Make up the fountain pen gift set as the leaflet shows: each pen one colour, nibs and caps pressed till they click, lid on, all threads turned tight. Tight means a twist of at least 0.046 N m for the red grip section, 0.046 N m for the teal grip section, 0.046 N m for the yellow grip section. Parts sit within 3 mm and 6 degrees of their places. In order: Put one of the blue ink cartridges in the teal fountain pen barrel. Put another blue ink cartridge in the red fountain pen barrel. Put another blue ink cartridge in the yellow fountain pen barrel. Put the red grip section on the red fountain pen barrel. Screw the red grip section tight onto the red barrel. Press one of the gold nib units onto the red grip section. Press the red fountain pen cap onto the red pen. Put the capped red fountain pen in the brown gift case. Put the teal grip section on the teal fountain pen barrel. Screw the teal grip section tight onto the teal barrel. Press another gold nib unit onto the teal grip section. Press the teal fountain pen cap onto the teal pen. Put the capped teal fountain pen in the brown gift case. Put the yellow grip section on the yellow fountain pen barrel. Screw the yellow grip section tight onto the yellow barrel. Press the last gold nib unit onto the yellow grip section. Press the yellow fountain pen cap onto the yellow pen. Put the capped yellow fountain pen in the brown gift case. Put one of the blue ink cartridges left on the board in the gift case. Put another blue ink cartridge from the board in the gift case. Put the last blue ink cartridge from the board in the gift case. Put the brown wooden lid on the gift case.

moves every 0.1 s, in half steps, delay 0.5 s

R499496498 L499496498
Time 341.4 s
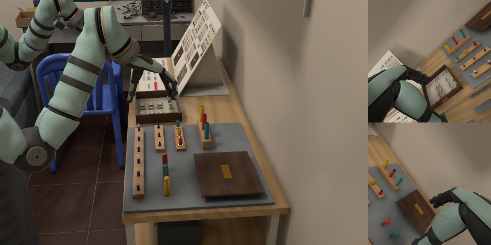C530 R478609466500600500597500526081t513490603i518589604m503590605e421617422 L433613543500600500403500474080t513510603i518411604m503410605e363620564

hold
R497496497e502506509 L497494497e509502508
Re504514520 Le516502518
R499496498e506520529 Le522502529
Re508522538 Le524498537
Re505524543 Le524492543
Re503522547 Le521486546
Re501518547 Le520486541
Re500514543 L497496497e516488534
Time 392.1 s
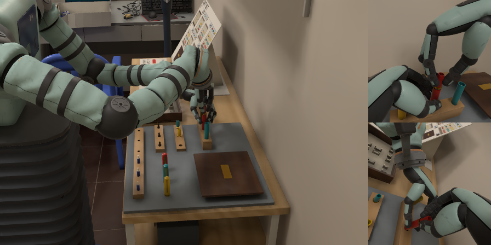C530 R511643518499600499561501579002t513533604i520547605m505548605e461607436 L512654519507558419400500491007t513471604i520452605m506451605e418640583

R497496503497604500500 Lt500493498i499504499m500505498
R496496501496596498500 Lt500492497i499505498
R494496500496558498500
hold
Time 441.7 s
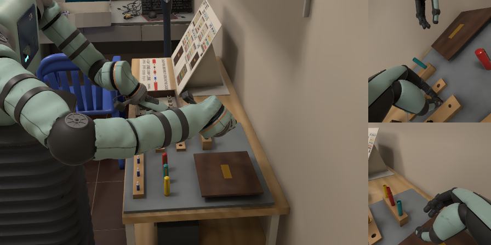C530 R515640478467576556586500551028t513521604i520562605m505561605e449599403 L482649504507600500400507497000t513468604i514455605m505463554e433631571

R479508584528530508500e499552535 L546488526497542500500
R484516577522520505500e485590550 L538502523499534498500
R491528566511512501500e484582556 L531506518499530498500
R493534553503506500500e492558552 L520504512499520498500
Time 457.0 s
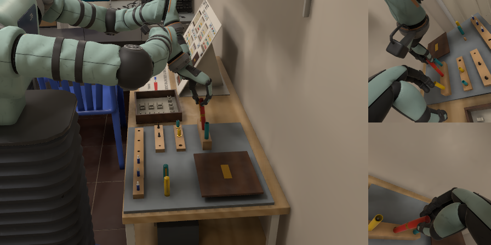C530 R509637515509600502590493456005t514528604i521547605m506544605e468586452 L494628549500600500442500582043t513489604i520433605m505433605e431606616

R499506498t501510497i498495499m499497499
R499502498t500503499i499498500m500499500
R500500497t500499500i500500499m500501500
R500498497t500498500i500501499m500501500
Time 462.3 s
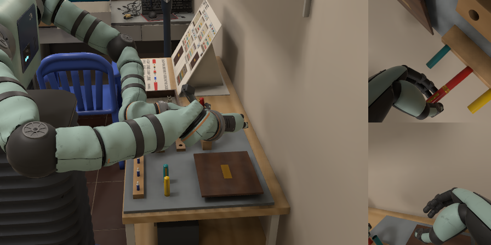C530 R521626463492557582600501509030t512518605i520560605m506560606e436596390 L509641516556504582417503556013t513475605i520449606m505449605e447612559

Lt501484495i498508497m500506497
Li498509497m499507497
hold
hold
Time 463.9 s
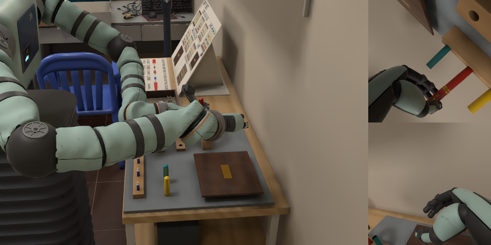C530 R521626463492557582600501509030t512518605i520560605m506560606e436596390 L509641516556504582417503556008t513472605i520451606m505451605e448611559

Le507430444
L497490503e502446456
L496482501e501472483
L494476500e503482500
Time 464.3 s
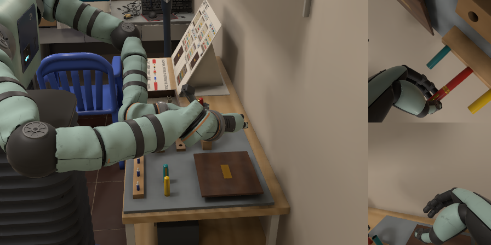C530 R521626463492557582600501509030t512518605i520560605m506560606e436596390 L509641516557503582418504557008t513472605i520451606m505451605e453597553

L496470501e504482502
L494460500
L493450501498498501500
L477452520484490506500
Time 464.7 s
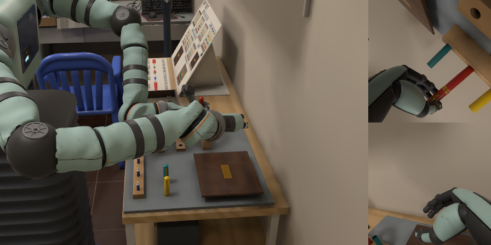C530 R521626462492557582600501509030t512518605i520560605m506560606e436596390 L509639515557504582418504557008t513472605i520451606m505452605e454586545

L460458545464482513500e514460559
L447468567450476519500e511444575
L439476579443470523500e506442593
R495510512496492498500 L435480584439466524500e496452603
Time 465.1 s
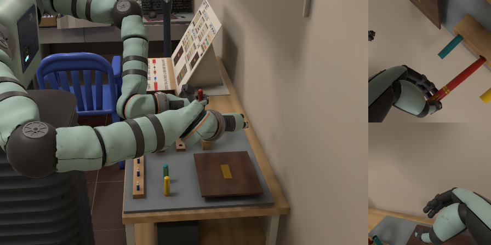C530 R521626463492557582600501509030t512518605i520560605m506560606e436596390 L508631515556505582417503556008t513472605i520451606m505452605e455580548

R490528525489482496500 L437484586437466525500
R486546539484472493500 L436494589437466525500
R482562550479464491500 L435508590437466525500e454510650
R482560550478464493500 L436524592436468526500e433536655
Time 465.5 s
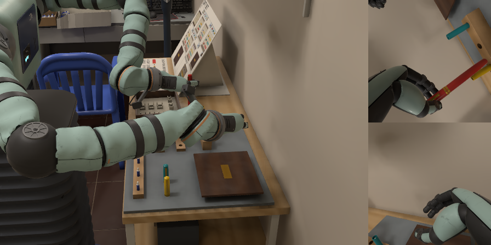C530 R521626463492557582600501509030t512518605i520560605m506560606e436596390 L497626528539541582409508540008t513472605i520451606m505452605e458568565

R484552546481468493500 L438540593436468526500e409542655
R486542536484474493500 L435550593438468526500e385544643
R488532526488480495500 L433554591438468526500e365534626
R492516515493488498500 L438554585441470524500e360514601
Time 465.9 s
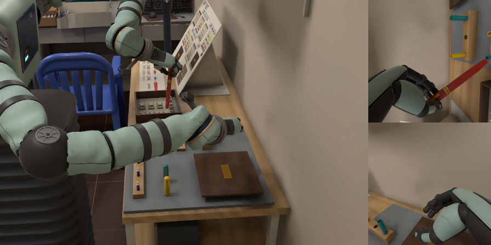C530 R518637470479567572595498530030t512518605i520560605m506560606e441603397 L483626547510581558401502514008t513472605i520451606m505452605e452564595

R494504505 L445554574449474520500
L462556551464482513500
R500498497 L481562527481490506500
L493556511493496504500
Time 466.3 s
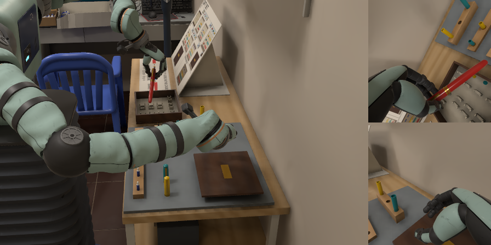C530 R516648478468576557587499549030t512518605i520560605m506560606e446607405 L468637566482598513402483494008t512472605i520451606m505452605e428572627

L498542501
L497524500
hold
hold
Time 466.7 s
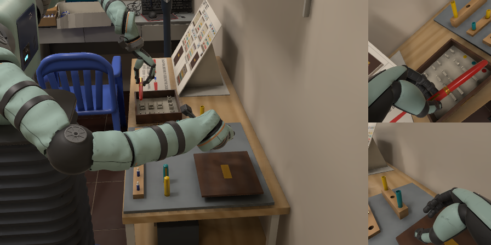C530 R515648478467576556586500551030t512518605i520560605m506560606e447607406 L460651576472594483406470487008t512472605i520451606m505452605e409575637

L497498500
hold
hold
hold
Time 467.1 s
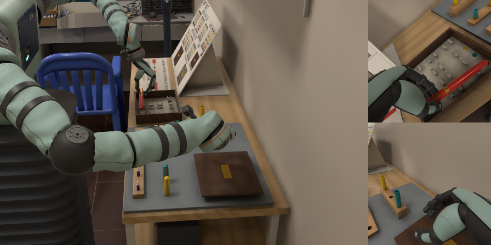C530 R516649478467576556586500551030t512518605i520560605m506560606e447607406 L460657576471594482406469487008t512472605i520451606m505452605e409579637

R499498496 L500498497
hold
hold
L499496498
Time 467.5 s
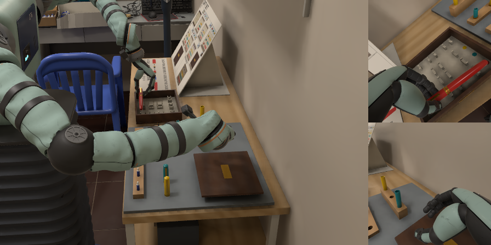C530 R515649478467576556586500551030t512518605i520560605m506560606e447607406 L460657577471594482406469487008t512472605i520451606m505452605e409579637

hold
hold
L502514499492496507500t503485495
L503530497488494513500
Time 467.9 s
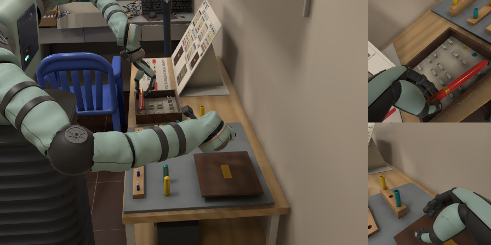C530 R516649478467576556586500551030t512518605i520560605m506560606e446607406 L460657576471594482406469487008t512472605i520451606m505452605e410579637

L502528499491496511500
L498518501
L497510500
L497506500499500498500
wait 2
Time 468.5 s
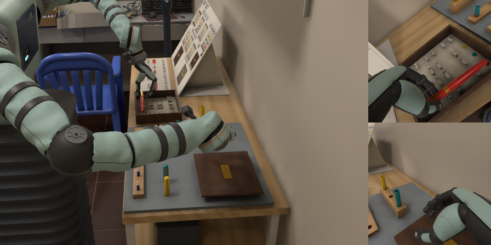C530 R516649478467576556586500551030t512518605i520560605m506560606e447607406 L461662576466591476408462487008t513473605i520451606m505452605e411582636

hold
R489488518496492493500t500497500i500503500m500503500 Lt501492498i499504499m500503499
R480476538493482485500 Lt501500500i500500501m500501500
R472466556490472479500 Lt500501500i500499500m500499500
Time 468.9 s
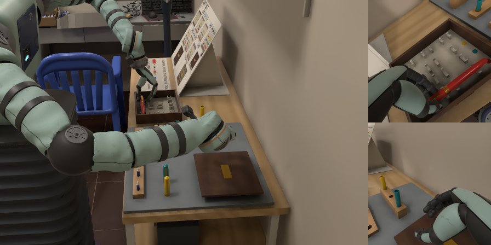C530 R516649478467576556586500551030t512518605i520560605m506560606e446607406 L460664576465590474409461487008t513473605i520451606m505452605e411583636

R465458572488464474500 L497494500t500502500i500499500m500498500
R456458587487458469500 L497486500i500498499m500498499
R450462595486454465500 L499478498t500502500i500497500m500497500
R448472600484452463500 L499470498t500502500
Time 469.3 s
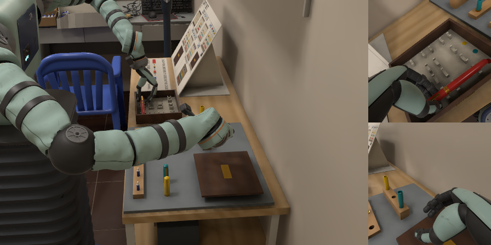C530 R514647482468580551583497556033t512516604i520562605m506562606e447606406 L461664576466590474409461487009t513473605i520451606m505451606e411583636

R447482601483450462500 L497464500t500501500i500497500m500498500
R447490601483450462500 L497456500m500498500
R449500597484452463500 L503448497497500500500t500499500
R459524575488462474500 L523442490490502495500
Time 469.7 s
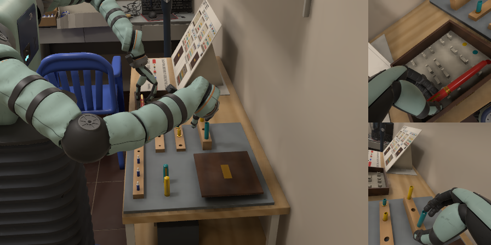C530 R505639500475591533559488580036t512515604i520563605m506563606e454603413 L461662576466590474409462487014t513475605i520449606m505449605e411582636

R472550548493476482500 L548444480482506489500
R486560520497488490500 L575456467474510482500
R495556504 L592470460468512478500
R499546498 L601476458465510475500
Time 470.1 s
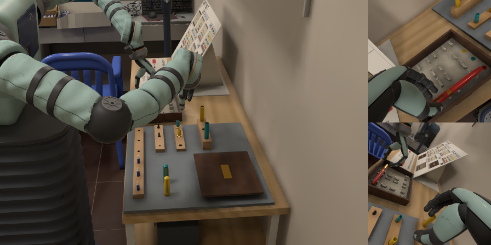C530 R495638523494599513521488597036t512515604i520563605m506563606e461602429 L461653576466590473409462487017t513476605i520446606m505446605e409576637

R497532497 L601480461464510473500
R497516497 L592488466465510475500
L583498468471508478500
L566514472476506481500
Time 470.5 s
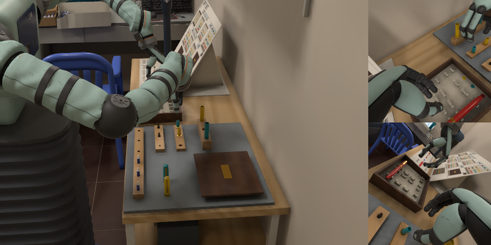C530 R492650529501600509508491599036t512515604i520563605m506563606e460608436 L477643569474587459404471500017t513476605i520446606m505446605e413577636

L551526477481504484500
L538528483487502488500
L526524488491502492500
L512512492493500495500
